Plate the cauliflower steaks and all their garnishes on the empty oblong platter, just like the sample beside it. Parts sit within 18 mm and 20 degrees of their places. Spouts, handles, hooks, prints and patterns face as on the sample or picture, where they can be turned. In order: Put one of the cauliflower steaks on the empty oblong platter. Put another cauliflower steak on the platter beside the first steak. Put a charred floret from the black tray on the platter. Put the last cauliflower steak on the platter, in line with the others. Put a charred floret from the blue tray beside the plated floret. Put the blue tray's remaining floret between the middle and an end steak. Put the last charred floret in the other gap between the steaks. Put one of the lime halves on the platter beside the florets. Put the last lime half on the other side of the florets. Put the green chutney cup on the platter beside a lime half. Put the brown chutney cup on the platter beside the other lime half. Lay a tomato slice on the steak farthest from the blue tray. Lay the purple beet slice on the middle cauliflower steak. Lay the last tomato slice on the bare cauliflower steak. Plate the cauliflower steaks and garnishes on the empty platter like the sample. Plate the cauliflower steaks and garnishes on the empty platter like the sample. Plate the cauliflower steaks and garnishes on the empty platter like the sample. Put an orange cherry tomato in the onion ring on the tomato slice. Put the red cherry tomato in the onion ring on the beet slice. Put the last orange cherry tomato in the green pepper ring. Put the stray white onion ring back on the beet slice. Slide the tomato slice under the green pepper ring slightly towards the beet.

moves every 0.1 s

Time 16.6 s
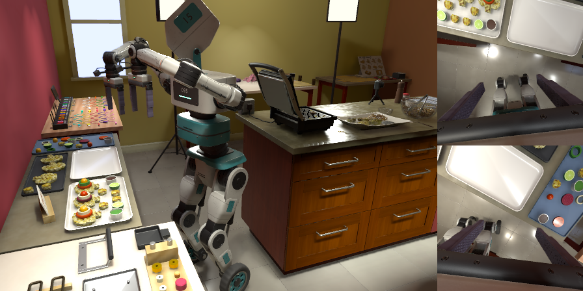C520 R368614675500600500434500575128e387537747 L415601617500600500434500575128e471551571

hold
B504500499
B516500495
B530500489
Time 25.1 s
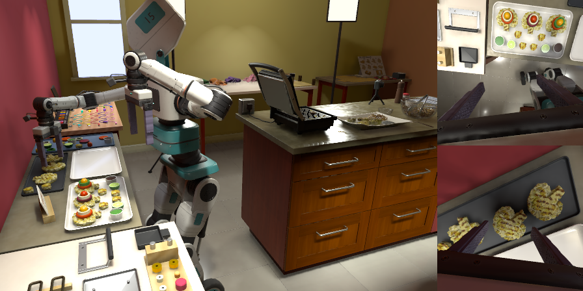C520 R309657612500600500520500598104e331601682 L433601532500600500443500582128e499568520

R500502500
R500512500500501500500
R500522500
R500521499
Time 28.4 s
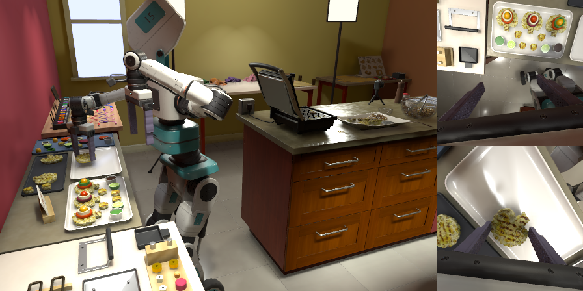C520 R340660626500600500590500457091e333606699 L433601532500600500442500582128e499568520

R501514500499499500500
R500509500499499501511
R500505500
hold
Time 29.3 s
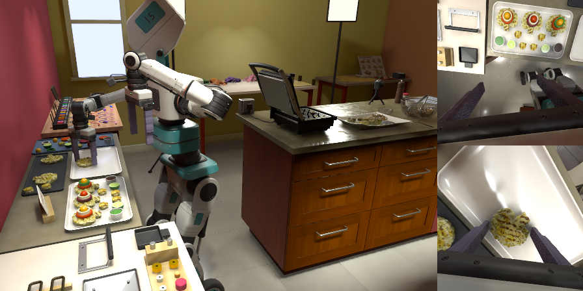C520 R340665626500600500591500458102e333608700 L433601532500600500442500582128e499568520

R499492500
R496487501500498500500
R491484502500495499506
R484486504501487500500
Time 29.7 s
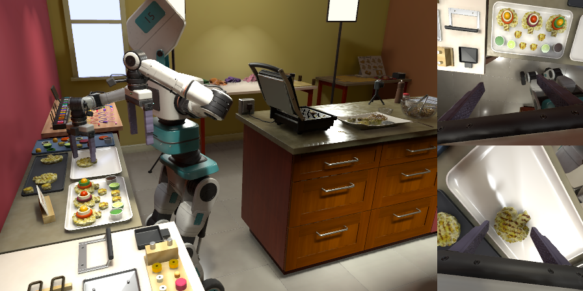C520 R339660626500600499592500460102e332605700 L433601532500600500442500582128e499568520

R479488505500478500500
R475492506500471500500
R474494506500467500500
R474497506500466500500
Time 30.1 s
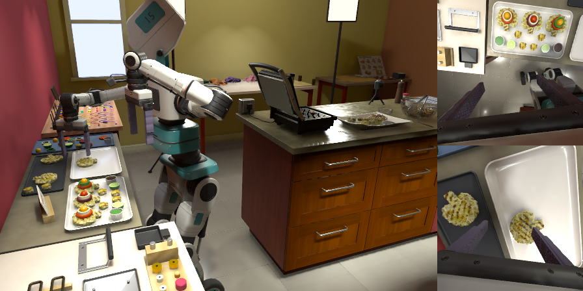C520 R328655629500600500600500501108e332602703 L433601532500600500442500582128e499568520

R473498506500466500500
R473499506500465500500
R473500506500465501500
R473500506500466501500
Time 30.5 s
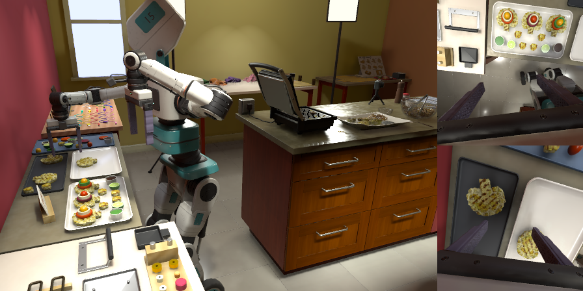C520 R316655631501600500586500552108e332599704 L433601532500600500442500582128e499568520

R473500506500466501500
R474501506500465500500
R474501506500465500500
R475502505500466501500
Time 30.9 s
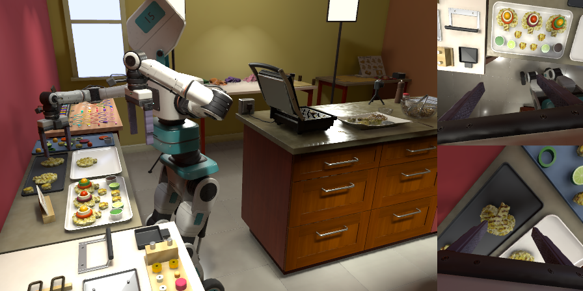C520 R304655634501600500548500588108e331597703 L433601532500600500442500582128e499568520

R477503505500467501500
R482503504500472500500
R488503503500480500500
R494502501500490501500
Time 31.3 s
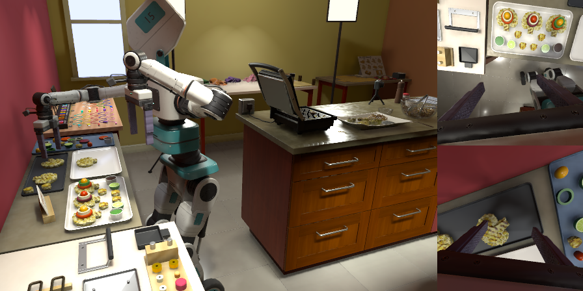C520 R296656635501600500509500600108e331597701 L433601532500600500442500582128e499568520

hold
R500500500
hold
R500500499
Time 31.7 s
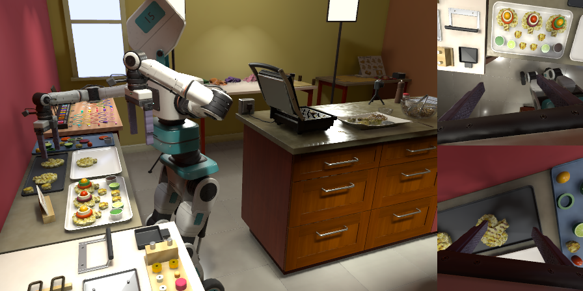C520 R295657635500600500506500600108e331597701 L433601532500600500442500582128e499568520

R504500493500502500500
R507500486500503500500
R511500480500504500500
R513500477500504500500
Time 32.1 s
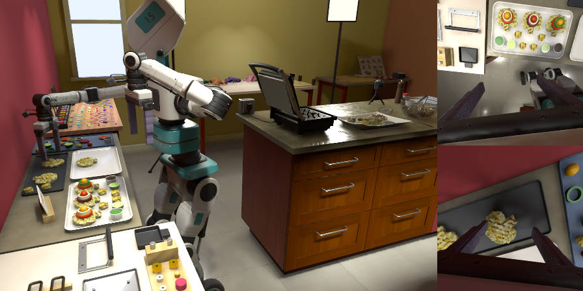C520 R299657629500600500511500599108e330597698 L433601532500600500442500582128e499568520

R511501480500504500500
R507503485500504500500
R504513492
R501522498500501500500
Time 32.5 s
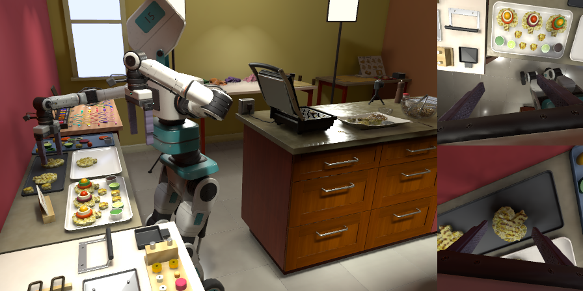C520 R302661623500600500516500599108e330599692 L433601532500600500443500582128e499568520

R500520500
R500512500499500500481
R500505500
R500501500500500500500
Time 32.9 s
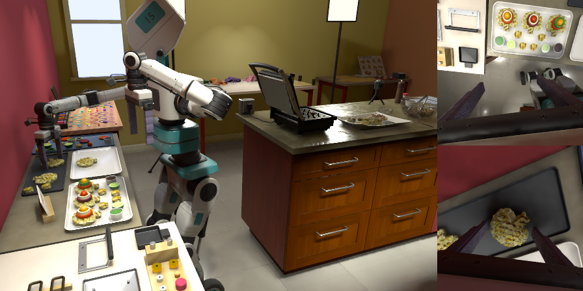C520 R302665623500600500516500599108e331601693 L433601532500600500442500582128e499568520

hold
hold
hold
hold
R500496500
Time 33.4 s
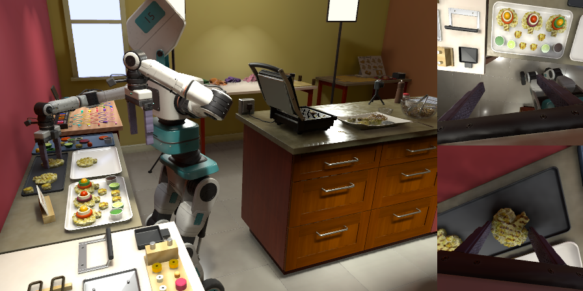C520 R302665623500600500516500599090e331601693 L433601532500600500442500582128e499568520

R500492501
R502486502500502500500
R505482504500505500500
R510481510500514500500
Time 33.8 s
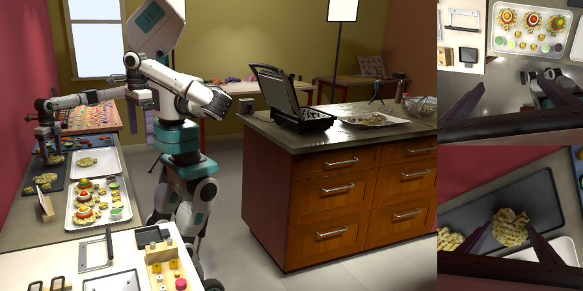C520 R303661624500600500518500598090e330599694 L433601532500600500442500582128e499568520

R515484516500524500500
R518489520500532500500
R520493521500536499500
R521496521500537499500
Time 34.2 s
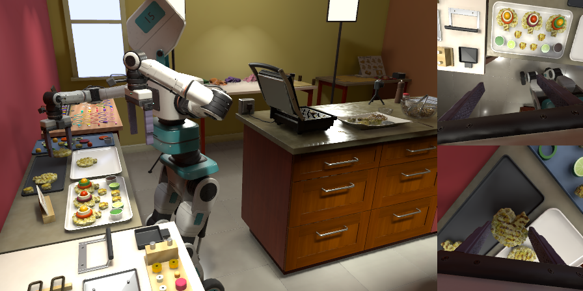C520 R311654632500600500561500580090e331598704 L433601532500600500442500582128e499568520

R521498521500538499500
R521500521500539499500
R520500521500538500500
R520501521501538500500
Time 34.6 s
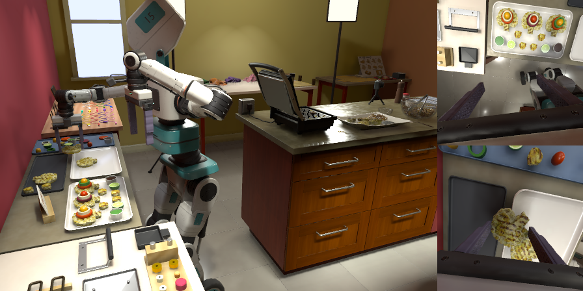C520 R320654642499600499594501533090e334599715 L433601532500600500442500582128e499568520

R520501521500538499500
R520502520500538499500
R518504519500537499500
R513506514500530499500
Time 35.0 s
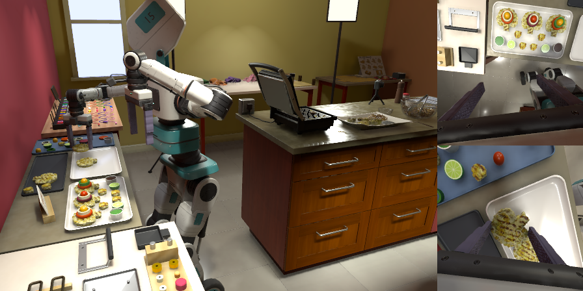C520 R328655651500600500597500476090e338598725 L433601532500600500442500582128e499568520

R508507508500522499500
R504504503501512500500
hold
hold
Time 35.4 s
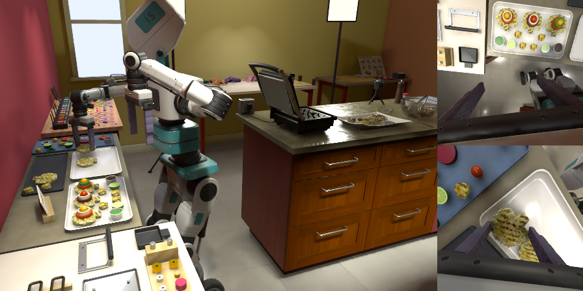C520 R330657653500600500590500457090e340599727 L433601532500600500442500582128e499568520

hold
R500511499
R500521499
R500519499
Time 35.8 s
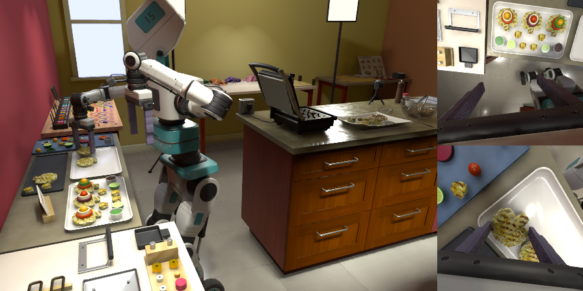C520 R330662653500600500590500457090e340600727 L433601532500600500442500582128e499568520

R500511500499500500512
R500504500
hold
hold
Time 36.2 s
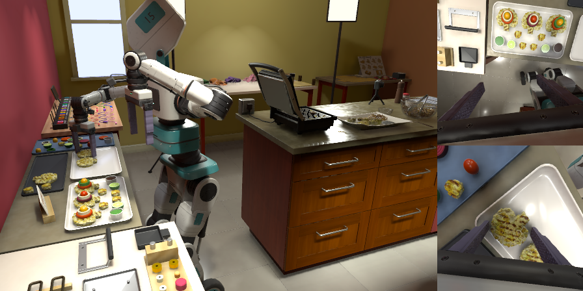C520 R330665653500600500590500457102e340601728 L433601532500600500442500582128e499568520

R500499500
R500493499e498495499
R500486497
R499480487500499500500
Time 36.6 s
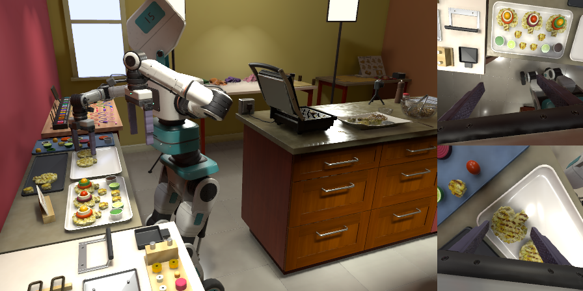C520 R330660652500600500590500457102e340599727 L433601532500600500442500582128e499568520

R498478474499497500460
R497482461499496501460
R496489452499496501460
R496495449499497501500
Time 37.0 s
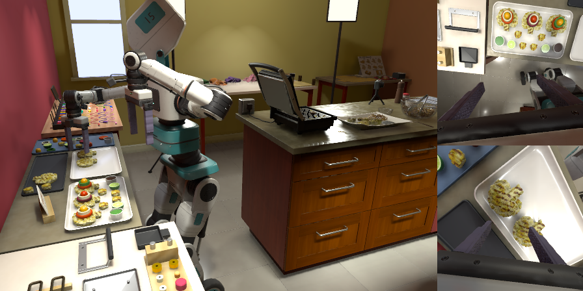C520 R329654634499600498593500462080e333601711 L433601532500600500442500582128e499568520

R496498448498497501460
R496499448498496501478
R495500448498496501500
R495500448497496501500
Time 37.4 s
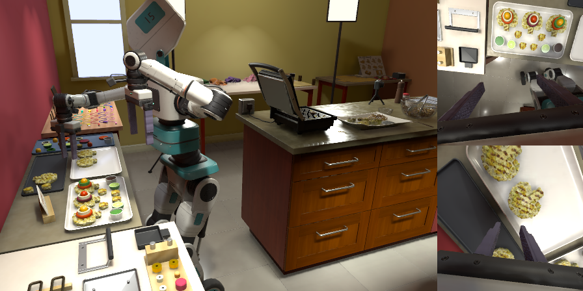C520 R327653610499600496594500467048e331602689 L433601532500600500442500582128e499568520

R495500448497496501500
R495500448498496501500
R495500447498496501500
R496500447498497501500
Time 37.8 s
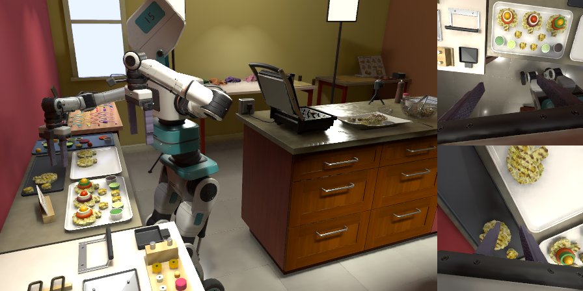C520 R326653587499600494596499473048e334600668 L433601532500600500442500582128e499568520

R495501449497497501500
R495502451497496502500
R495504455497496502500
R496506464497496501500
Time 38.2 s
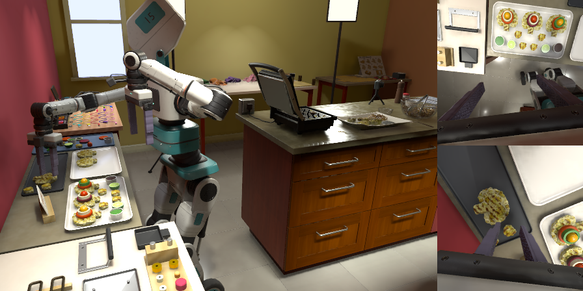C520 R325654567499600491598499478048e343595647 L433601532500600500442500582128e499568520

R497508476498497501500
R497505488498498501500
hold
hold
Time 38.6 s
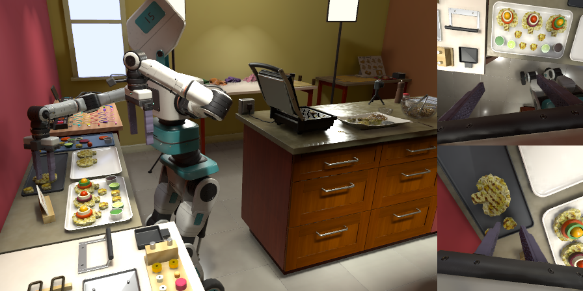C520 R324656562498599490598500481048e348594641 L433601532500600500443500582128e499568520

hold
R500513500
R500524500
R500522500
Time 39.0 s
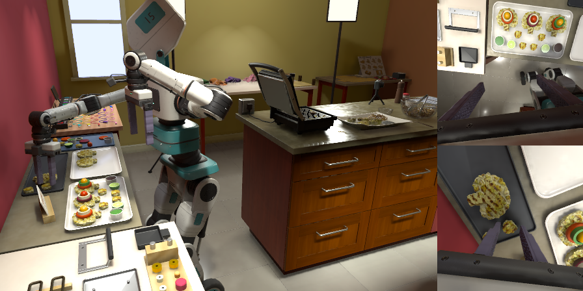C520 R324663562498599489598500481048e348597641 L433601532500600500442500582128e499568520

R500512499500500500487
R500505500
hold
hold
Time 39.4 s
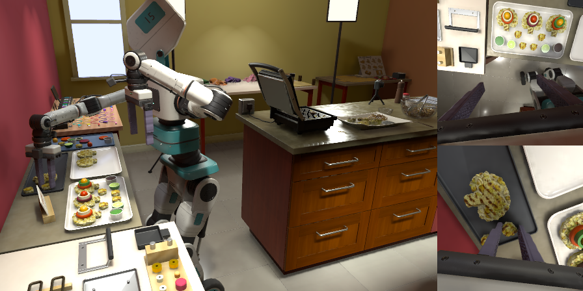C520 R324665562498599489598500481039e349598641 L433601532500600500442500582128e499568520

R500500500
hold
hold
R500495500
R500490500
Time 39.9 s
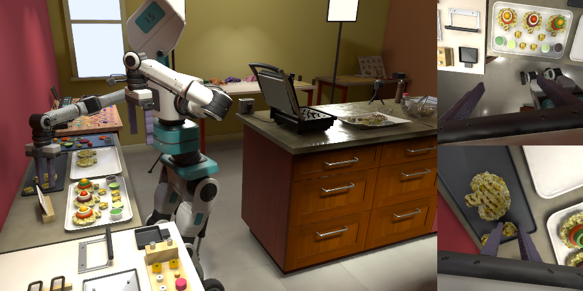C520 R324663562498599489598500481036e349598641 L433601532500600500442500582128e499568520

R502483504500498500500
R506478509500495500500
R511479517500486500500
R517484525500477500500
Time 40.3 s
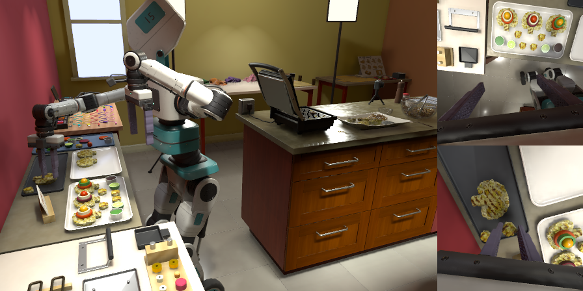C520 R328655568499599489600500496036e344596647 L433601532500600500442500582128e499568520

R521490531501469500500
R522494533501464499500
R522497533501462499500
R522499532500461499500
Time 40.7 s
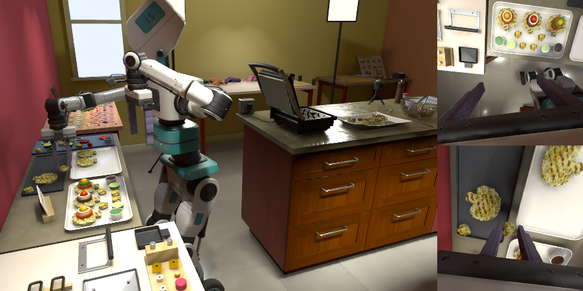C520 R337652582504599490587501548036e336598661 L433601532500600500442500582128e499568520

R522500532501461499500
R522500533501462499500
R523501533501462499500
R523501533501462499500
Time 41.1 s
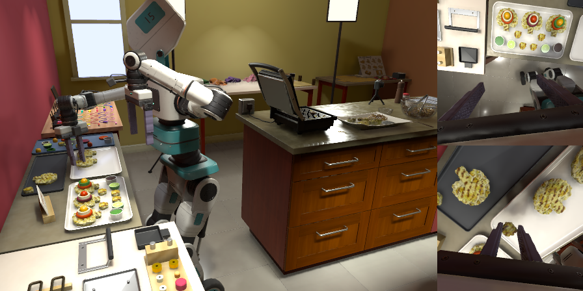C520 R347652597509599495546501589036e332599673 L433601532500600500442500582128e499568520

R522500533501462499500
R522500532501462499500
R522501532501462500500
R522502533500462500500
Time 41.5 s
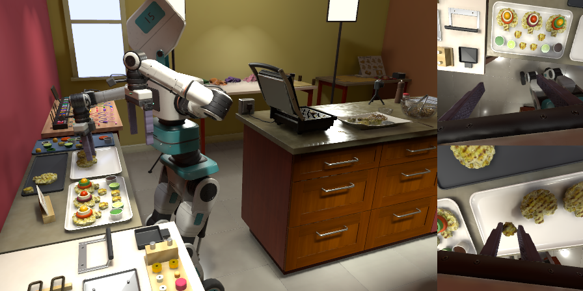C520 R356652611510600500490501599036e331599681 L433601532500600500442500582128e499568520

R522502532500462499500e498495518
R521503532501462499500e498491515
R520506529501462500500
R518509526501464500500
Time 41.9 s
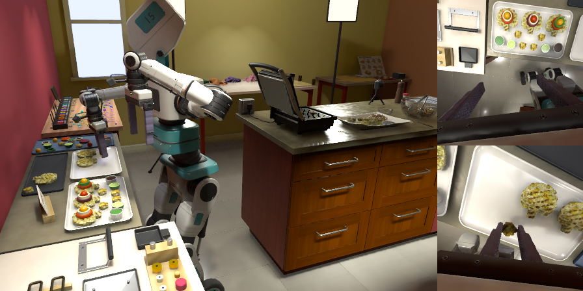C520 R365654625507600506436500577036e330598689 L433601532500600500442500582128e499568520

R513511519501471499500
R507512511501479499500
R503508505500489500500
R501502501500497500500
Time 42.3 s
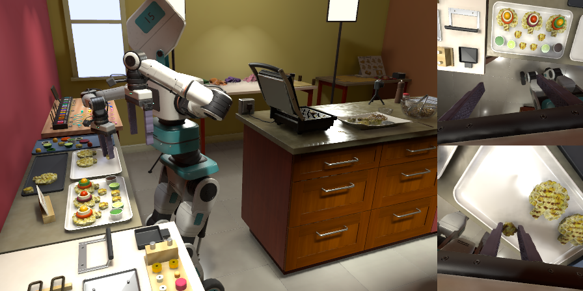C520 R368658629506599508418500558036e330600691 L433601532500600500442500582128e499568520

hold
hold
R500508499500500500500
R499516499
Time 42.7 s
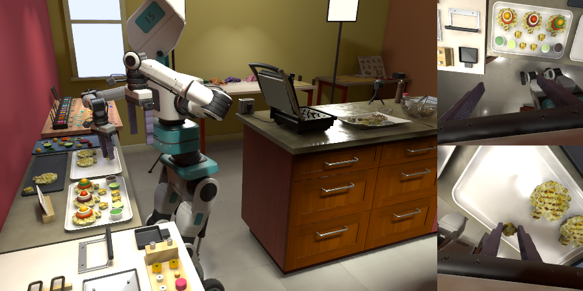C520 R368660629506599508418500558036e331600691 L433601532500600500442500582128e499568520

R500515500
R500509500500500500509
R500504500
hold
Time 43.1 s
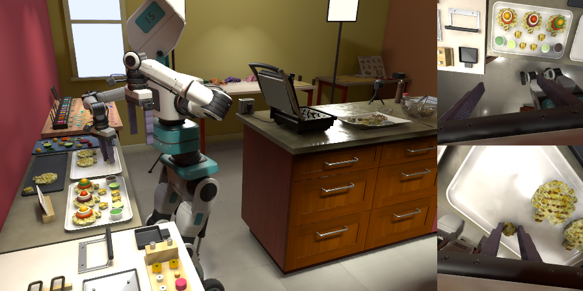C520 R368664629506599509418500558044e331602691 L433601532500600500442500582128e499568520

hold
R500499499
R499493499
R497485497499500501540
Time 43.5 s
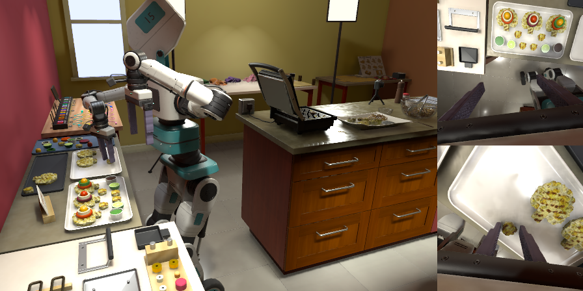C520 R367663629506599508418500558045e331602691 L433601532500600500442500582128e499568520

R488480490498501501540
R478479481498502502540
R469484473498502502523
R463490467497502502500
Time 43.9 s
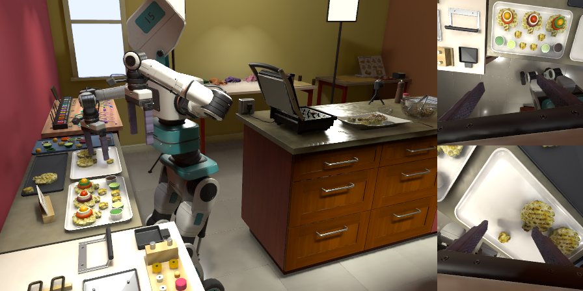C520 R359655621504600505420500560108e330597687 L433601532500600500442500582128e499568520

R459495464497502503500
R458498463497502503500
R458500463496502503500
R458500464496502503500
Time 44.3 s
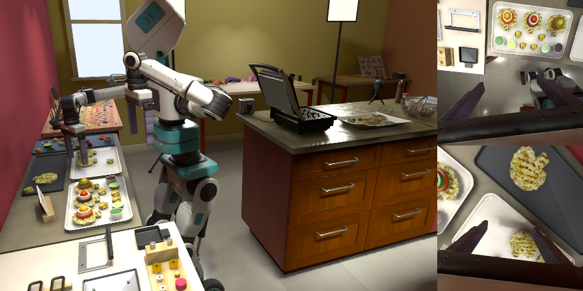C520 R339653603501600500422500562108e331595678 L433601532500600500442500582128e499568520

R458501464496502504500
R459502464496502504500
R460502465496502504500
R463503468497502504500
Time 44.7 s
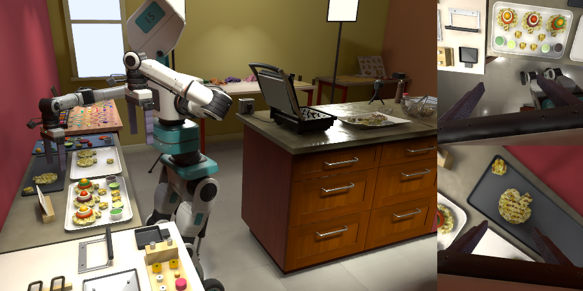C520 R323654589497600496423501564108e334593666 L433601532500600500442500582128e499568520

R471506475497502504500
R480508483496502503500
R490506492
R497503498499500502500
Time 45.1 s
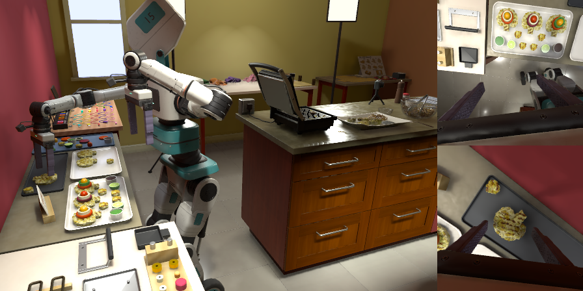C520 R314656581494600492425501566108e336593659 L433601532500600500443500582128e499568520

hold
R500500500
R500502500
R500512499
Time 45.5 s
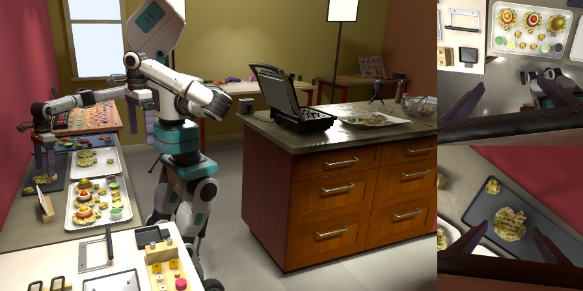C520 R314657581493599492425500566108e336594659 L433601532500600500442500582128e499568520

R500522499
R500520500
R500512500500499500480
R500506500
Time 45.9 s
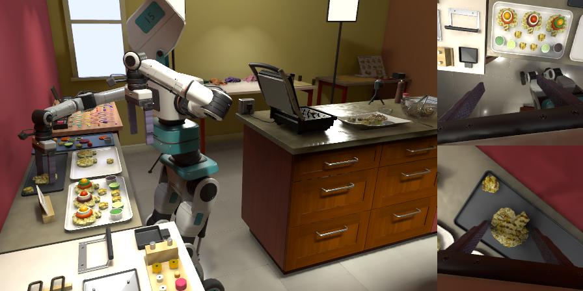C520 R314664581493599492425500566108e337597659 L433601532500600500442500582128e499568520

hold
R500500500
hold
hold
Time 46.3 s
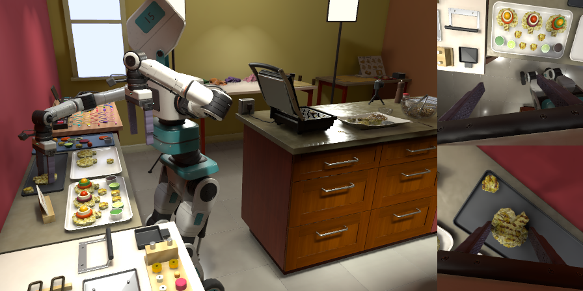C520 R314665581493599492424500565090e337597659 L433601532500600500442500582128e499568520

R500499500
R500497500
R500494500
R500490500
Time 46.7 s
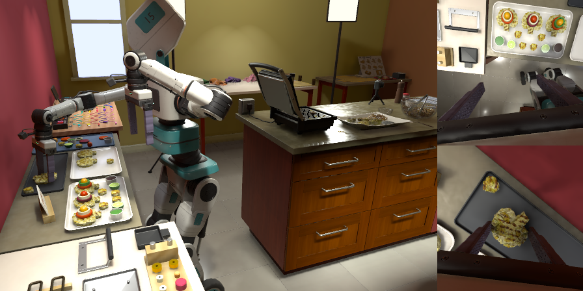C520 R314664581493599492424500565089e337597659 L433601532500600500442500582128e499568520

R502488501500502500500
R505486503500508500500
R508485504500516500500
R512487506500526500500
